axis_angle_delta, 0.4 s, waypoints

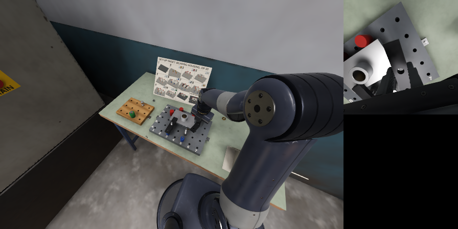R 416 220 123, 1 0 -100, -26 -97 -1, 30. Base. Head 28 52. Camera 7 189 698, 54 28 -79, 46 -89 0

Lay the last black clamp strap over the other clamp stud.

position: -5.2 5.2 0.3; rotation: 0.00 0.04 1.00 13.6; gripper: 0.0
base: 0.0 0.0 0.0
head: -0.1 0.0
